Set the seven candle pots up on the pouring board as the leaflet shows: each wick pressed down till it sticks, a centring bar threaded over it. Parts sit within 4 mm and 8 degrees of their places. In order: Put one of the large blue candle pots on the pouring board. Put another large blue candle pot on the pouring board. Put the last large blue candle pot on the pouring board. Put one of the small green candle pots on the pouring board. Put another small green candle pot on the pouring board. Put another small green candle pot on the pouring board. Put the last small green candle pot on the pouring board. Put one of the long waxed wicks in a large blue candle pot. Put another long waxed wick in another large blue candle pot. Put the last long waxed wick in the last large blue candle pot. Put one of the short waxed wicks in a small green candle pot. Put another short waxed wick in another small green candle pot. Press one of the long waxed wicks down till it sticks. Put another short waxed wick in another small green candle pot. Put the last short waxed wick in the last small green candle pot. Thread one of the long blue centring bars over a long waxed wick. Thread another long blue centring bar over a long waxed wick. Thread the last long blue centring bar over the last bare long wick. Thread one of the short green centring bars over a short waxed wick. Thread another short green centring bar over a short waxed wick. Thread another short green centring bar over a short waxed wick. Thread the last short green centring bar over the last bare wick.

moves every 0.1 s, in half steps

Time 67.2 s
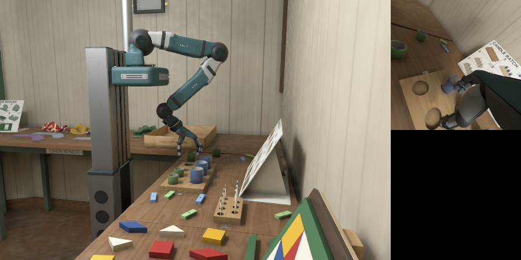C510 R492588598500600500598500521069t515505624i521588625m504588625e525470601

R508500581502462499500
R507500586500462500500
R507498592500462500500
R503498599501462502500
R503500606501464502500
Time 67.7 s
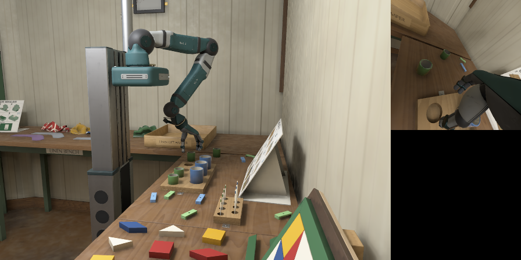C510 R494588620500600499585501553069t515505624i521588625m504588625e514462628

R503500612502466499500
R501500613502468499500
R499502613500470500500
R497510607500474500500
R497526585500480500500
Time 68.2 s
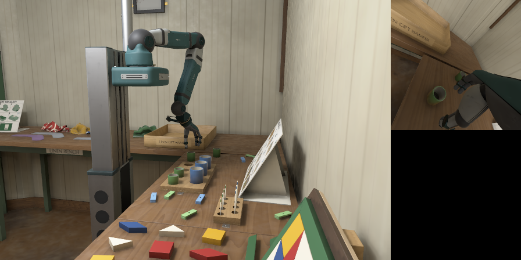C510 R495589648500600500567500574069t515505624i521588625m504588625e499453646

R496538556500488500500
R498528528
R499510511
hold
hold
